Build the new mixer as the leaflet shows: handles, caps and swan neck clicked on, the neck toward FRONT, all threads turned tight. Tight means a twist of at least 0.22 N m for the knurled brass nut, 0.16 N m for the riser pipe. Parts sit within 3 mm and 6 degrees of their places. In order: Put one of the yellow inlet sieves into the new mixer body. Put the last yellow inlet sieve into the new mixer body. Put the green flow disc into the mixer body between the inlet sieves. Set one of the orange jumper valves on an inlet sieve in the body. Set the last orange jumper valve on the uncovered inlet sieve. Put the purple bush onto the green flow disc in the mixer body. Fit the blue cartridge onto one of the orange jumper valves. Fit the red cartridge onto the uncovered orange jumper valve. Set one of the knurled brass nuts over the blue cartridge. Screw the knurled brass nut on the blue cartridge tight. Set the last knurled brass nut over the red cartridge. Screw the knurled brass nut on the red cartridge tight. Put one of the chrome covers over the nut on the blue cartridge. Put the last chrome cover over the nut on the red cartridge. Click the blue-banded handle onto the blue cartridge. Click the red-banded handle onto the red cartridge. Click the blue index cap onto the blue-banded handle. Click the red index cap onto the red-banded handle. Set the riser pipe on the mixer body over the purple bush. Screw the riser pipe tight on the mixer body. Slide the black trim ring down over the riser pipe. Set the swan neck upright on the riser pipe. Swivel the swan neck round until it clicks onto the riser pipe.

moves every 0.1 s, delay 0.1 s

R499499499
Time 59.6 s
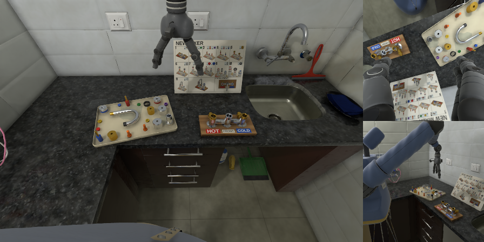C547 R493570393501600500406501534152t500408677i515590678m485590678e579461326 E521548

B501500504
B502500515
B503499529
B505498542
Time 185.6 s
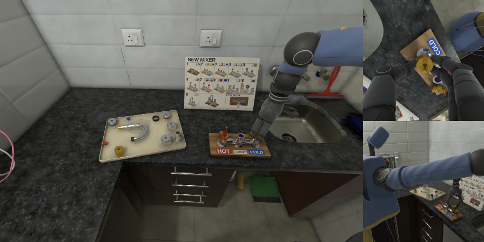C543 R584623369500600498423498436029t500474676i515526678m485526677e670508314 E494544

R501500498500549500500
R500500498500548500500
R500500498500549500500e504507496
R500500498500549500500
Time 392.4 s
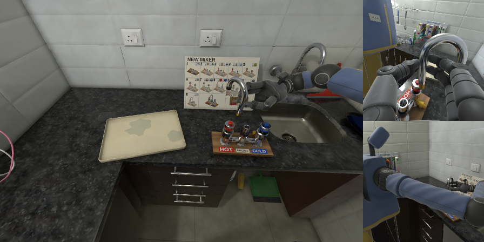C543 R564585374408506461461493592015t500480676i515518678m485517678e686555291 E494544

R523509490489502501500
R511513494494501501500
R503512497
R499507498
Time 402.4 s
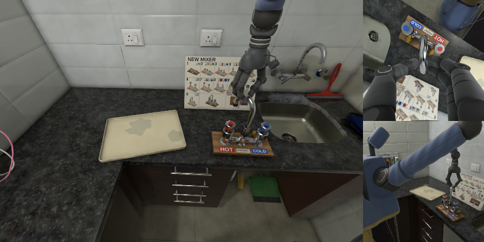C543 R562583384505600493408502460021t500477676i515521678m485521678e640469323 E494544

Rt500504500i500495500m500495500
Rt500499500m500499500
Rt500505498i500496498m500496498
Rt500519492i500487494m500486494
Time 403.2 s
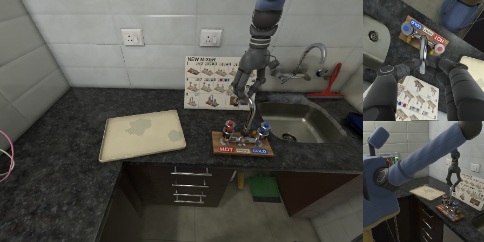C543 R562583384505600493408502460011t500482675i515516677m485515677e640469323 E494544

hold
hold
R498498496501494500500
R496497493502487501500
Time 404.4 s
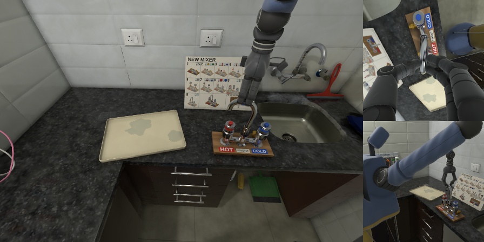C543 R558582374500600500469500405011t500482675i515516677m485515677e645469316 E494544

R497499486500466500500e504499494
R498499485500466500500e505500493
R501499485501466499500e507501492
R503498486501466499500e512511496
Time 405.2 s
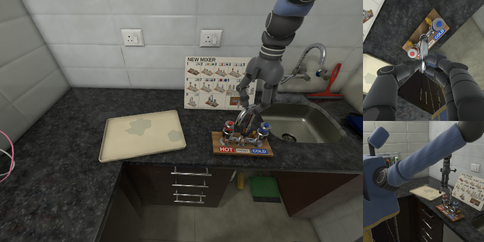C543 R560582363500600500565500424011t500482675i515516677m485515677e652472311 E494544

R510499491501466499500e511505488
R510499493501466500500e512507488
R510499495500468500500e512508490
R510499496500472500500e511508491
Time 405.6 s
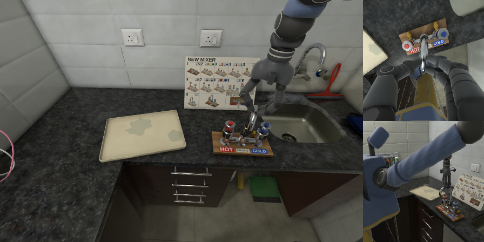C543 R565582360500600500596500471011t500482675i515516677m485515677e657474306 E494544

R507499498501478500500
R504499499501484500500
R502499499i500473487m500476489
R500499500500498500500
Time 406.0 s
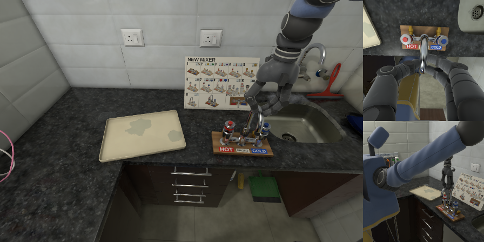C543 R568582359500600500600500495011t500482675i515516677m485515677e659475304 E494544

hold
R498499500501500500500
hold
R499499499
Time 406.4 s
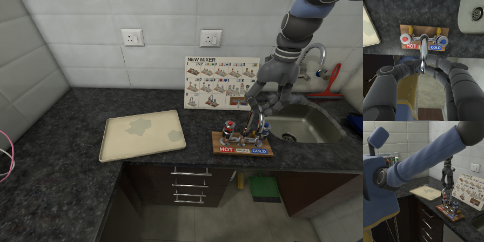C543 R568582359500600500600500496011t500482675i515516677m485515677e659475304 E494544

hold
hold
hold
R498501500
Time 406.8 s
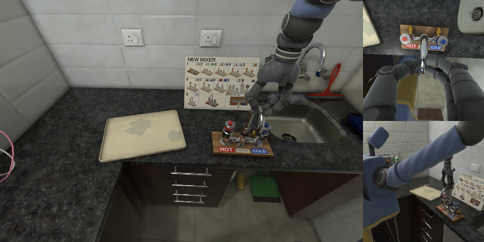C543 R568582359500600500600500496011t500482675i515516677m485515677e659475304 E494544

R498504500
R499507500
R499510501
R499512501i500474488m500475489
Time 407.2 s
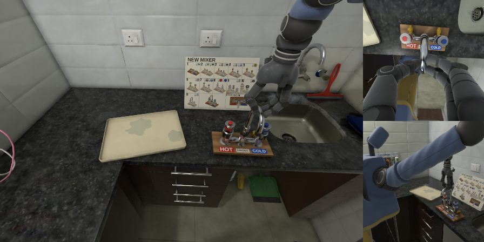C543 R568583359501600500600499496011t500482675i515517677m485515677e659476305 E494544

R499513503
R499513504
hold
hold
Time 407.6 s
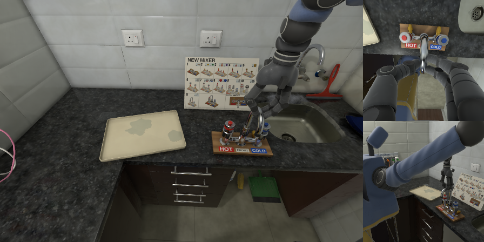C543 R568583359501600501600499496011t500482675i515517677m485515677e659477307 E494544

R499508505
R499503505e502502498
R498499504
R498496503
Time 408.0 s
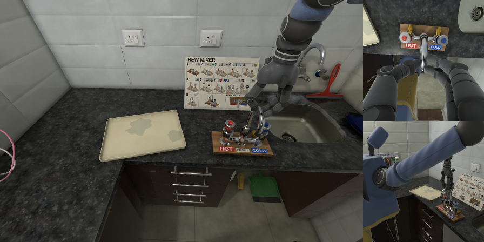C543 R568583359501600500600499496011t500482675i515517677m485515677e659475305 E494544

R498496502
hold
hold
Rt500524489i500480492m500481492
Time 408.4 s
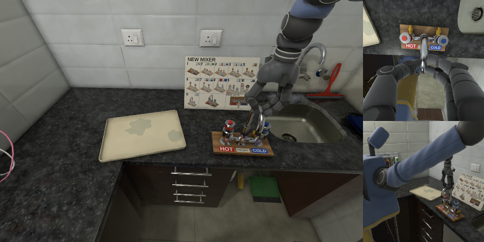C543 R568582359501600500600499496011t500482675i515517677m485515677e658475304 E494544

Rt500508497i500493498m500493498
Rt500499500i500501500m500501500
Rt500498500i500502500m500502500
Rt500497500i500503500m500503500
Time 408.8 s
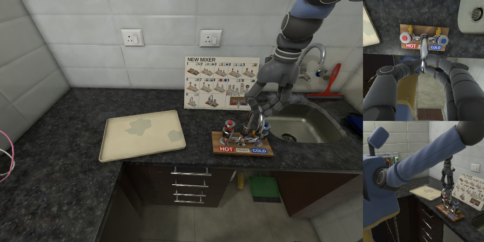C543 R568582359500600500600500496014t500481675i515518678m485517677e659475304 E494544

Rt500496500i500504500m500503500
Rt500488501i500512500m500513500
Rm500516500
Ri500509500m500512500
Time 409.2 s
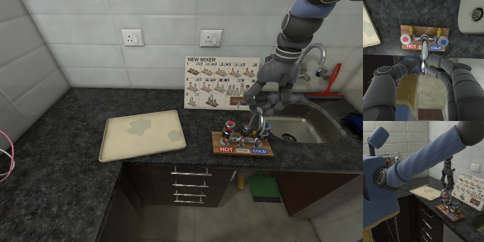C543 R568582359500600500600500495034t500471676i515527678m485528678e659475304 E494544

Rm500504500
R499498499t500498500
R499494499
R499489499
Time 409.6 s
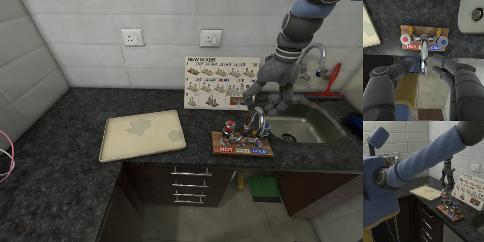C543 R568582359500600500600500495041t500468676i515531678m485532678e659475304 E494544

R499481498
R498472497
R495464493e497486487
R493460489e496483484
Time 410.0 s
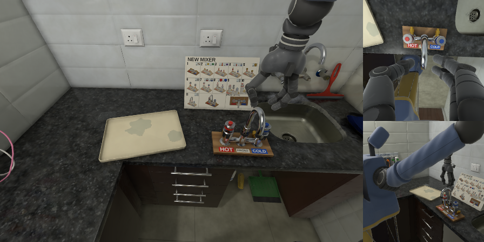C543 R567570358500600501600500495042t500467676i515531678m485532678e658471299 E494544

R492464486e497487486
R492472486e498491489
R494481490e499494492
R496488493
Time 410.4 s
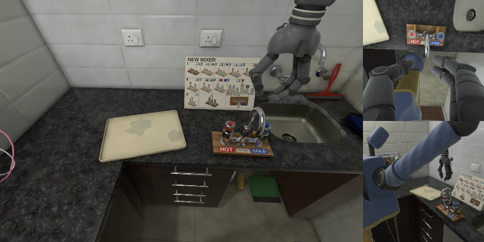C543 R565558353500600501600500495042t500467676i515531678m485532678e657465294 E494544

hold
hold
hold
hold
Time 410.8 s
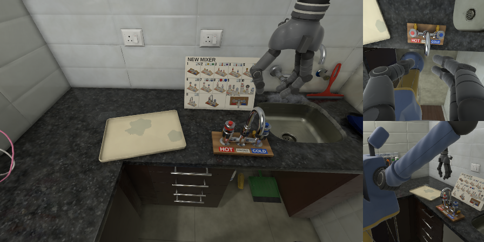C543 R564557352500600501600500495042t500467676i515531678m485532678e656464294 E494544

hold
hold
hold
hold
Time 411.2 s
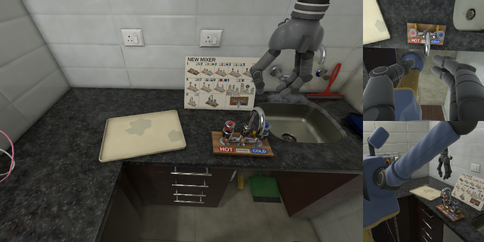C543 R564557352500600500600500495042t500467676i515531678m485532678e656464294 E494544

hold
hold
hold
hold
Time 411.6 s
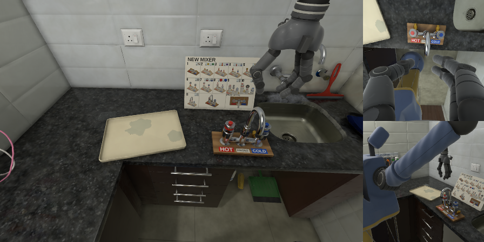C543 R564557352500600500600500495042t500467676i515531678m485532678e656464294 E494544

hold
hold
hold
hold
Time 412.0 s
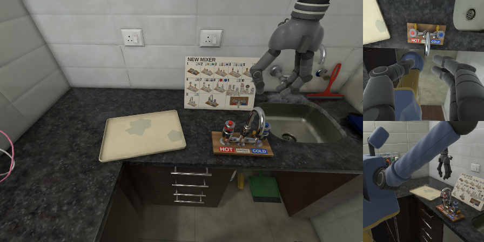C543 R564557352500600500600500495042t500467676i515531678m485532678e656464294 E494544

hold
hold
hold
hold
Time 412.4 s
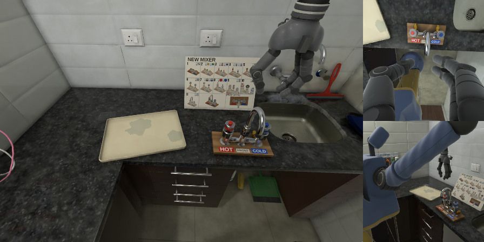C543 R564557352500600500600500495042t500467676i515531678m485532678e656464294 E494544

done
